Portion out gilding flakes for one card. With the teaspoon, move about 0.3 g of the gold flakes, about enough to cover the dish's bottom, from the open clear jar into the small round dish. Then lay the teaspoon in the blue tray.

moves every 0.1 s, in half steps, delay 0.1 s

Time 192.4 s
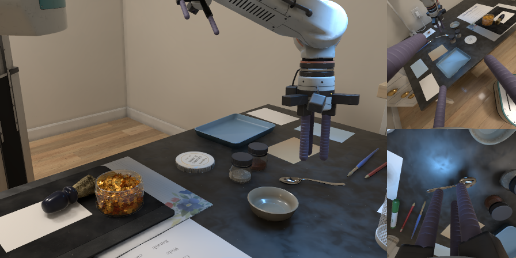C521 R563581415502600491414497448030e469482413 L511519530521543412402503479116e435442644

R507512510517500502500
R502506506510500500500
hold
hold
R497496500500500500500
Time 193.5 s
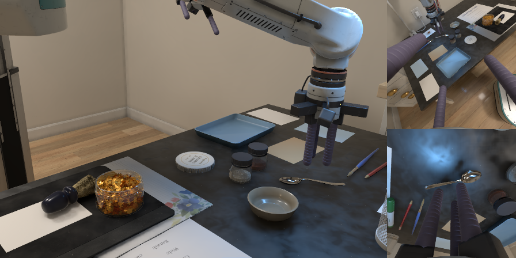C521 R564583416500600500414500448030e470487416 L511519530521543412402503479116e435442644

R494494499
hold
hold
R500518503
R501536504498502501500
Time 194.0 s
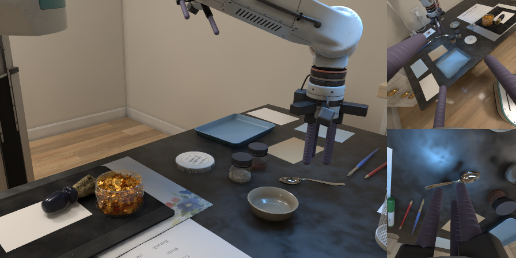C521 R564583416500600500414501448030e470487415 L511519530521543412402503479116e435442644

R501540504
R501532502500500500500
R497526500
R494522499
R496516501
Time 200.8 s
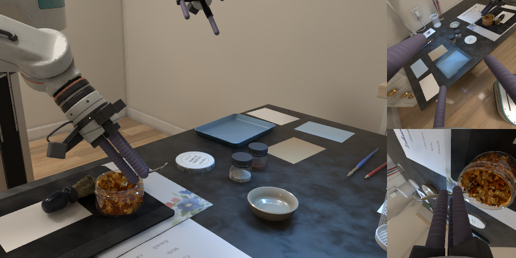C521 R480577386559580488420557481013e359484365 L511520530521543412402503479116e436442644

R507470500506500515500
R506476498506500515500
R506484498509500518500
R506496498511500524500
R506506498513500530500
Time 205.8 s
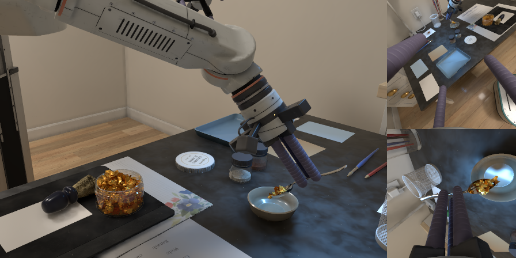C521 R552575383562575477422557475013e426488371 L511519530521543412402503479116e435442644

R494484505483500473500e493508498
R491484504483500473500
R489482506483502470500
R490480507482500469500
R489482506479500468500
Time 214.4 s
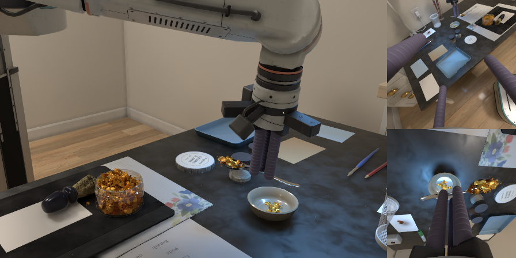C521 R533574385499599514401500487012e434493376 L511520530521544412402503479116e435442644

R578532497494500492500
R559536499494500492500
R539532499
R518518497496500495500
R503504500
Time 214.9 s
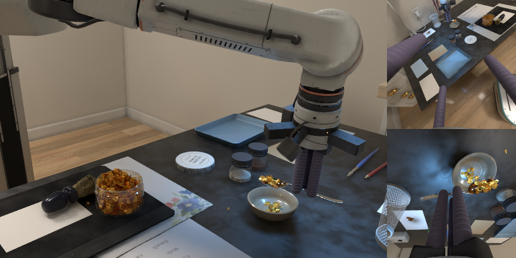C521 R550582384503599512401505487012e451498391 L511520530521543412402503479116e435442644

hold
hold
hold
R498498501
hold
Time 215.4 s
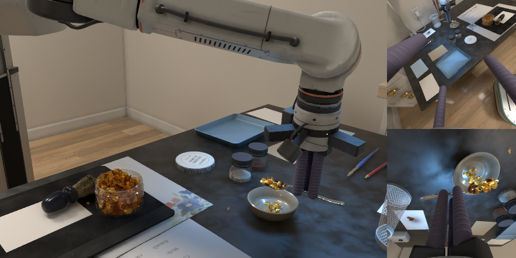C521 R550582384505599511401506487012e451498391 L511519530521543412402503479116e435442644

hold
R499496498498500494500
R499494496495500486500
R501490494489500478500
R501486494485500474500
R499484496481500472500
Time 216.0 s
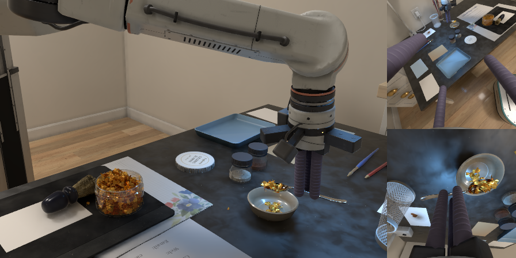C521 R551582383514599506402515487012e445498385 L511520530520543412402503479116e435442644

R500482497482500469500
R499484498482500469500e446508468
R499484498482500469500
R497484500481500467500
R496484501481500467500
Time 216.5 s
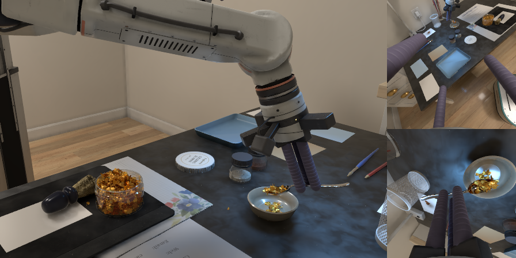C521 R551578382544589488411542481012e427498373 L511519530521543412402503479116e435442644

R494484502480500470500
R495482504479500468500
R495482504481500467500
R491484504482500469500
R491482504482500469500
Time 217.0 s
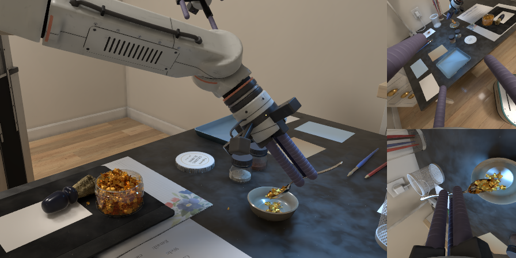C521 R550574382566571474425560473012e419498369 L511519530521543412402503479116e436442644

R491482504482500469500
R490482507480500470500
R490482507480500470500
R488482507482500469500
R486482508481500467500e495530506
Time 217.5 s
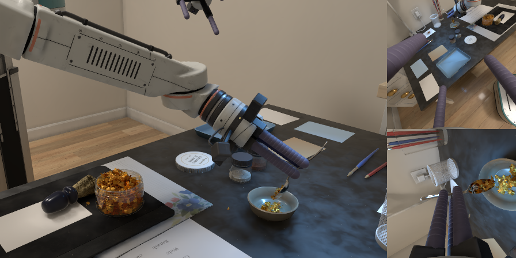C521 R548570384584541464446574460012e413502368 L511519530521543412402503479116e436442644

R487482510478500467500
R487482510478502467500
R489482508482500469500
R488486507484500472500
R489490506487500480500
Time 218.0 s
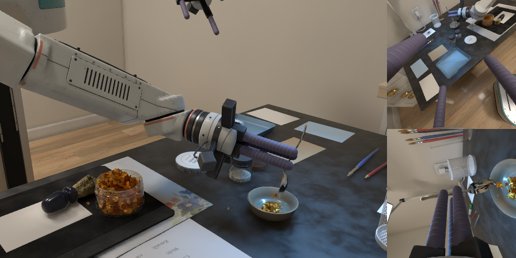C521 R545566386591511459467579448012e413508370 L511519530521543412402503479116e436442644

R494494505490500487500
R495494504494500492500
hold
hold
hold
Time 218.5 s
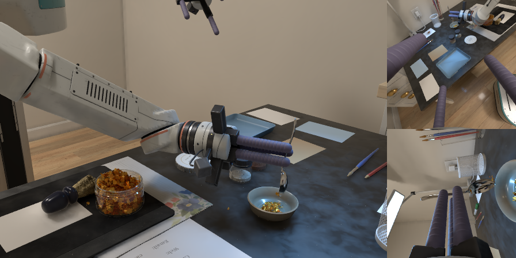C521 R543565387591498459476578442012e414511371 L511519530521543412402503479116e436442644

R499496498502502503500
R500492497504502509500
R502488496510500517500
R501484494515500524500
R500480493519500528500
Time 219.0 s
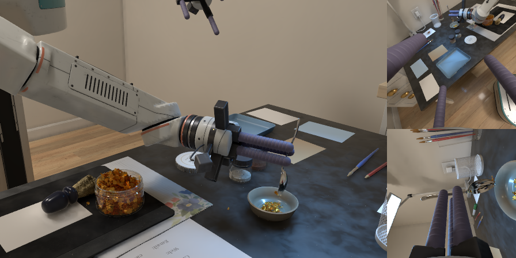C521 R544564386591509459468578447012e412506369 L511520530521543412402503479116e436442644

R496482495520498530500
R492484496520498530500
R486486495520500530500
R480488497520498530500
R468488497520498530500
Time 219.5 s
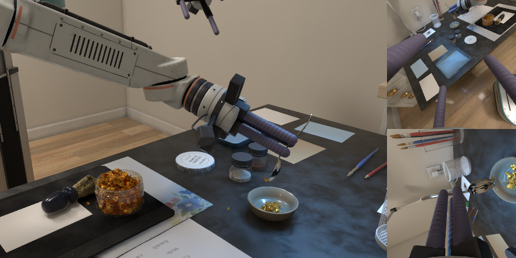C521 R542560384585537463449576459012e408497366 L511519530521543412402503479116e436442644

R449490498521498529500
R421492504517498520500
R398494506513498510500
R389496508507498502500
R389496508505498496500
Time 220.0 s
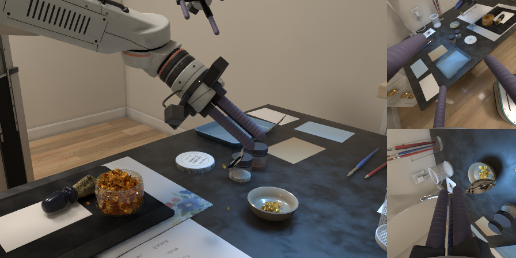C521 R522558384576560473435569470012e389481361 L511519530520543412402503479116e436442644

R393496510504498492500e422440503
R394500509503498490500e429440508
R397510509504498492500e437450512
R406518508505498494500e445464513
R429526505504498499500e463474507
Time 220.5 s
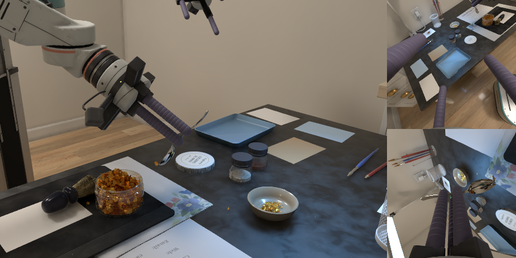C521 R496558386580555476440574471012e372469363 L511519530521543412402503479116e436442644

R454526502505498504500
R478516501
hold
hold
hold
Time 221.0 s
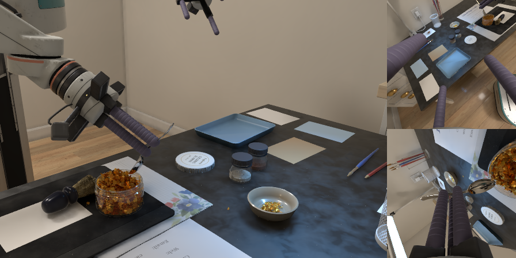C521 R485563387580557479440575473012e367465364 L511519530521543412402503479116e436442644

hold
hold
R495510504498500501500
R494524505
R492530506500500503500
R492530506
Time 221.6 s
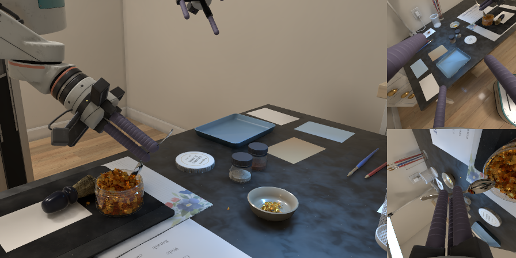C521 R485567387579557479439574472012e368467364 L511519530521543412402503479116e436442644

R489532506502500503500
R486532505503500508500
R485526506505500514500
R485518506508500521500
R486510505511500524500e508480501
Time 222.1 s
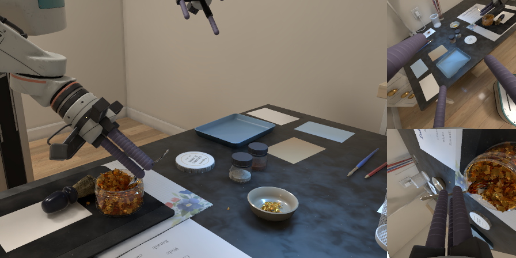C521 R482576389574564481433570475012e371469363 L511519530521543412402503479116e436442644

R489506506511500524500e516476501
R492504503511500524500
R496500501509500523500
R497498500511500522500
R499494498510502520500
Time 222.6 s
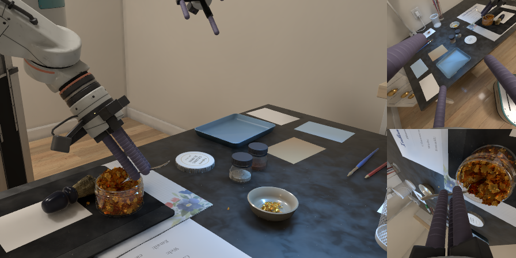C521 R480577389558581488419555480012e374464363 L511520530521543412402503479116e436442644

R504482495508502517500
R506476491506500515500
R506476491505500514500
R507484492508500517500
R505496494511500524500
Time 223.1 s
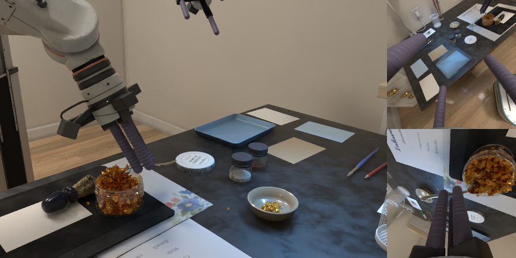C521 R482573387545589493411543484012e376461364 L511519530521543412402503479116e436442644

R504504495514500529500
R502510499514500532500
R500514500515500534500
R498516501515500534500
R497514502514500532500
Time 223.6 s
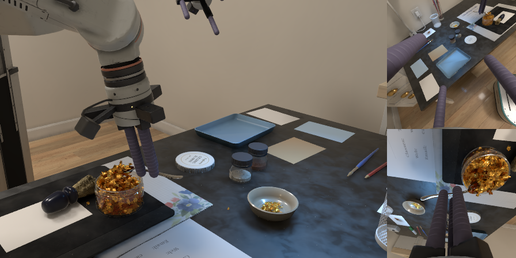C521 R483576386517598506402518488012e384470362 L511519530521544412402503479116e436442644

R494514502513500530500
R494512502511500524500
R495506504508500517500
R505494504503500510500
R528478501
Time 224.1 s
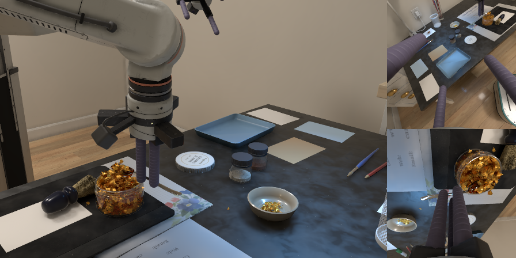C521 R483579386495599516401496489012e393483362 L511520530521544412402503479116e436442644

R552472499e542532506
R572476499e557542513
R593480498499498498500
R593490498
R588496497498500497500
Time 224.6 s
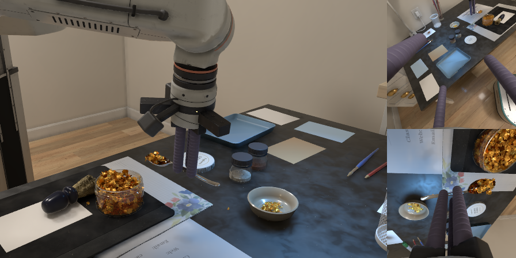C521 R503574385494598516401495488012e410496366 L511520530521544412402503479116e436442644

R588496497496500495500
R588496497496500495500
R589496499496500495500
R590498498497500492500e580522548
R589502496496500491500
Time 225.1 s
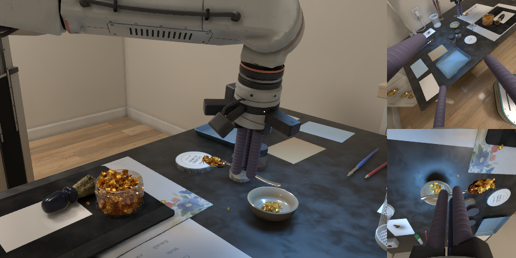C521 R526573385496599515401498488012e427501374 L511519530521544412402503479116e435441644

R586514496496500491500
R582526496496498491500
R568536497494498492500
R549536499495500494500
R529528499496500495500
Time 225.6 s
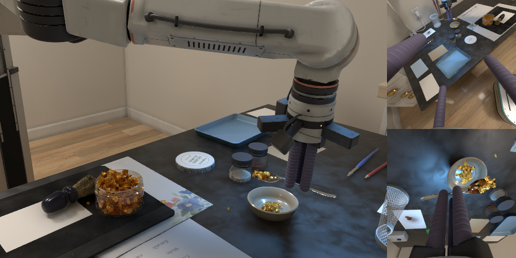C521 R547580384502599513401504487012e447504389 L511520530521544412402503479116e435441644

hold
hold
hold
R497498500499502498500
hold
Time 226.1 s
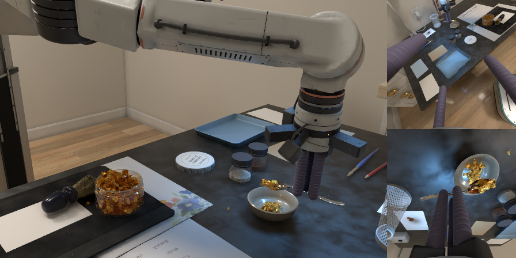C521 R550582384504599511401505487012e451505393 L511519530521543412402503479116e435441644

hold
R497498502
hold
hold
R502496499497498492500
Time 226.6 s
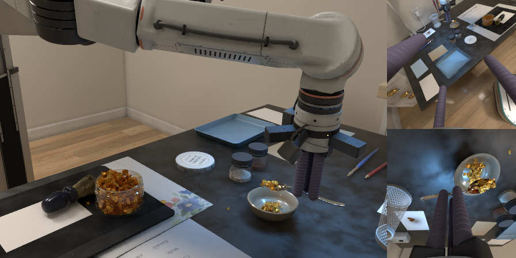C521 R550583384504599511401506488012e451506393 L511519530521543412402503479116e435441644

R506494498494498485500
R506490495488500477500
R508484497484500472500e450520463
R508484497482500469500
R508484497482500469500
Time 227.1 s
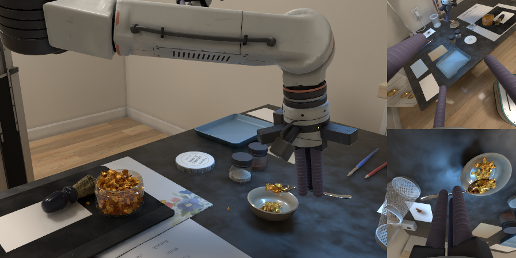C521 R552581383523597501404523485012e441508385 L511519530521543412402503479116e435442644

R508482497479500468500e455498469
R506484498481500467500e456494471
R503484500482500469500
R501484502482500469500
R500484503481500467500
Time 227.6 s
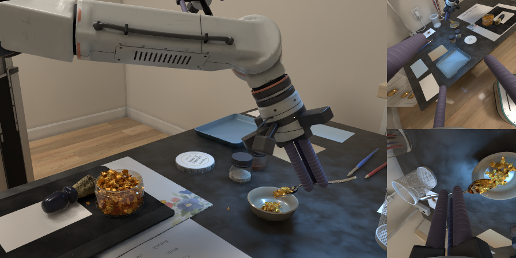C521 R554577382550585484414547479012e427508376 L511519530521543412402503479116e435442644

R495484504481500467500
R494482505482500469500
R492480506482500469500
R491480504479500468500
R489482506479500468500
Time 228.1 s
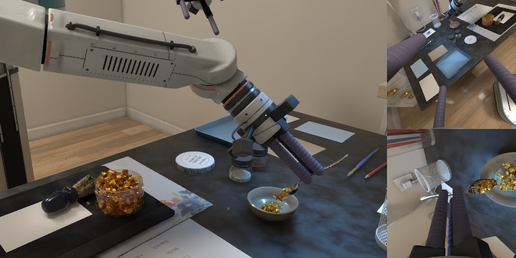C521 R553572383573562470431566469012e417509371 L511519530521543412402503479116e436442644

R489482506481500467500
R490480507481500467500
R489482508482502469500
R486482508482502469500
R486482508479500468500
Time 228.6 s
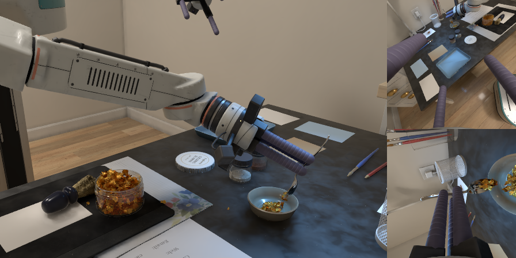C521 R550568385587529461454577455012e410514371 L511519530521543412402503479116e436442644

R486484508479500468500
R489486508481500472500
R489488508484500475500
R491490504488500481500
R494494505493500488500
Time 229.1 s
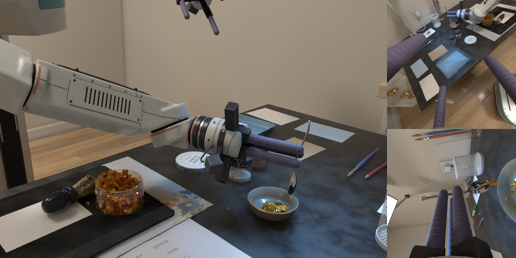C521 R547566387591503459472578444012e409519374 L511519530521543412402503479116e436442644

R496494501
R497496502498500497500
R498496501
hold
hold
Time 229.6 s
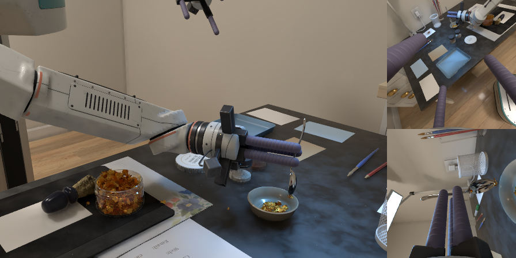C521 R547565387591498459476578442012e410521375 L511519530521543412402503479116e436442644

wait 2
R501494502502500506500
R504490502504500515500
R507484502507500522500
R508482507509500528500
R510482513507500532500
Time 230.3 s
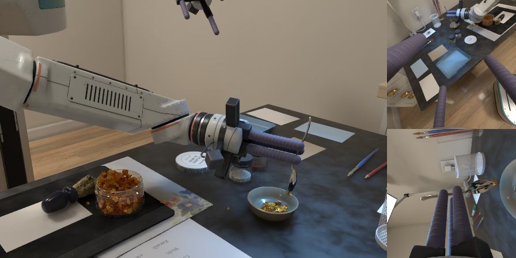C521 R548564387591508459468577444012e410518373 L511519530521543412402503479116e436442644

R509484516506498535500
R507486522506498535500
R505488526505496536500
R503492538505494536500e526490505
R500494547502492536500e533498511
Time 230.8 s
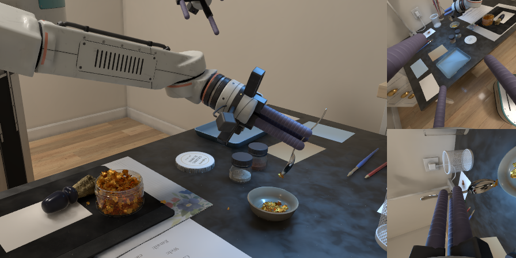C521 R551560393583541462444564447012e415509371 L511520530521543412402503479116e436442644

R495500564499490536500e538500514
R492502573495488534500e544502519
R488506588490486530500e552508526
R484512599487482527500e551514529
R482514603488482524500e551514532
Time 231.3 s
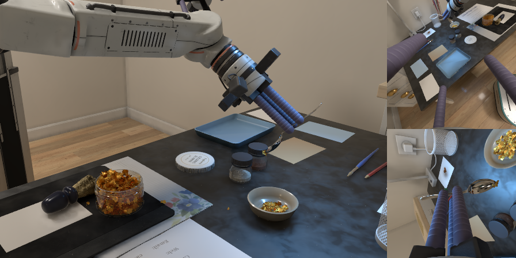C521 R549561410571562468434544439012e424509375 L511519530521543412402503479116e436442644

R480514600488482524500e555512537
R481516599490480527500e557508540
R482518596493480530500e558506541
R481516589495480531500e557502543
R480516584498480531500e552500543
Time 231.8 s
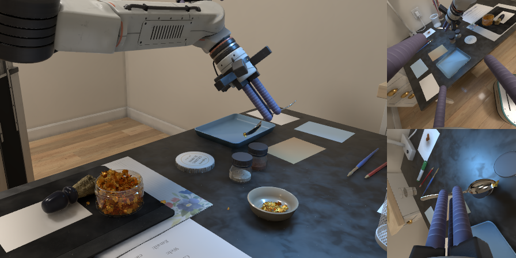C521 R544566440558577474440519422012e441511386 L511520530521543412402503479116e435442644

R481516579500482530500e549498543
R480516574503482530500e548498544
R481516572505482531500e543500545
R481516569505482531500e543500548
R480518567505480531500e539504549
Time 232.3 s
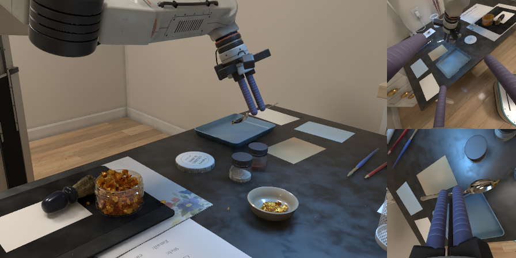C521 R540571459540590482450505413012e450511395 L511519531521543412402503479116e435441644

R480520567507480530500
R479524566509482528500
R478530564509482528500
R480534560510480527500
R481536552511482524500e520520547
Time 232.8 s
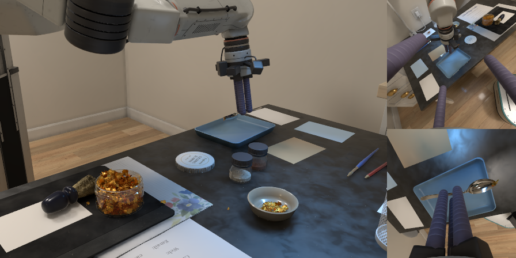C521 R534578478515599493467498406012e460511408 L511520531521543412402503479116e435441644

R483530538509486518500e511524539
R486522525506490511500e507516527
R494510512504496505500
R497502502
hold
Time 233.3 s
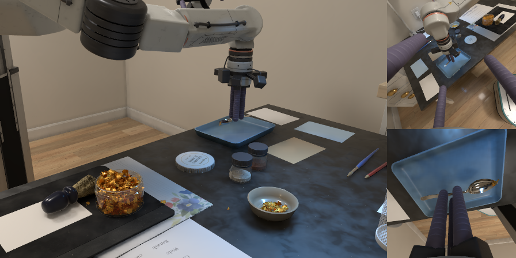C521 R531585487500600500478500402012e463515416 L511520531521543412402503479116e435442644

hold
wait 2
R499498498
R500498497
hold
hold
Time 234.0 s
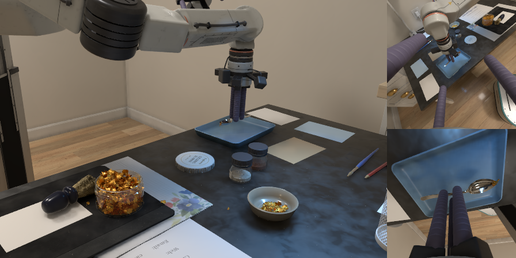C521 R531585487500600500478500402012e463515416 L511519531521543412402503479116e435442644

hold
R496516498
R494532499500498500500
R497530500
R497520500
R497516500
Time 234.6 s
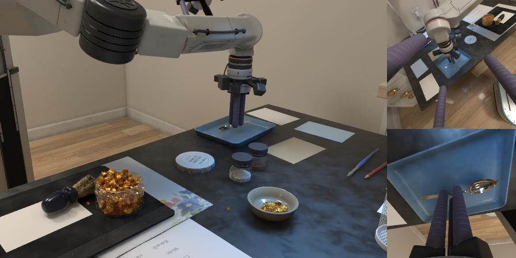C521 R531590487500600500479500402012e462517417 L511520531521543412402503479116e435442644

R499514498
R499508498
hold
hold
hold
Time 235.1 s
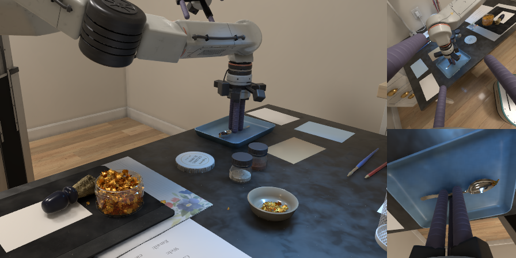C521 R531594487500600500479500402012e462519417 L511519531521543412402503479116e435442644

R499498498500500500512
hold
hold
hold
R497482500
R499458498500502497500
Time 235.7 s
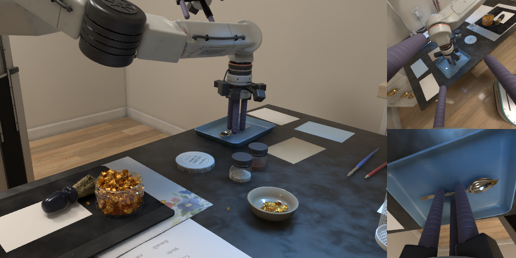C521 R531594487499600500479500402024e462519418 L511520531521543412402503479116e435442644

R502432499502502489500e498482481
R500416500503500480500e491482467
R500416500504500472523e483484458
R500432500508500467500e475492453
R500446500508500464540e469502455
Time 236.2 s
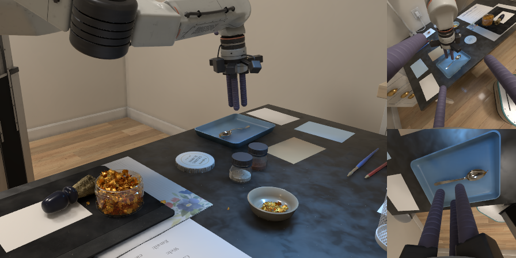C521 R532574487517598503479507403030e460514409 L511519531520543412402503479116e435442644

R500452500508500464529e467510462
R500456500508500464528e467512465
R500456500508500464500e465514466
R497458500507498462530
R496458498507500462500
